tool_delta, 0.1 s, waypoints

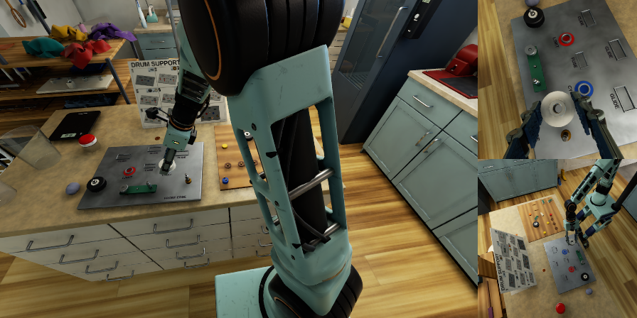R -243 489 421, -46 89 -2, -6 0 100, 50. Base. Camera 611, 0 74 67, 100 0 0

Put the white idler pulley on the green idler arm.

R553463533503500497494
